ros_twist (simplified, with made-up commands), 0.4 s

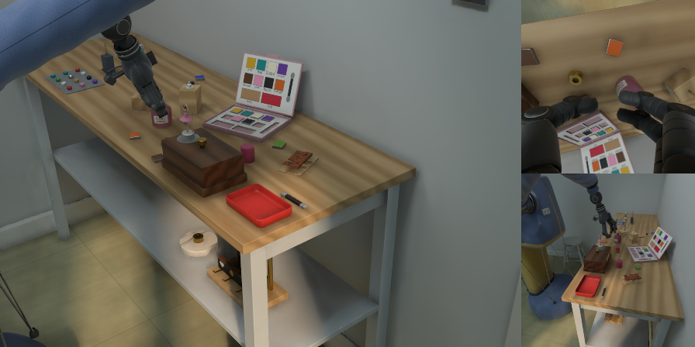R 648 -60 82, 37 11 -92, 18 97 18, 29, tips 0 -27 159, 15 25 160, -15 25 160. Base. Camera 12 -1457 717, 49 72 -49, 82 -58 -3

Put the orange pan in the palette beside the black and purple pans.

twist: {linear: {x: -0.115, y: 0.063, z: -0.085}, angular: {x: -0.12, y: 0.71, z: -0.31}}
gripper: {position: 0.029}
thumb: {thumb_x: 0.000, thumb_y: 0.000, thumb_z: 0.000}
index: {index_x: 0.000, index_y: 0.000, index_z: 0.000}
middle: {middle_x: 0.000, middle_y: 0.000, middle_z: 0.000}
cmd_vel: {linear: {x: 0.000, y: 0.000}, angular: {z: 0.000}}
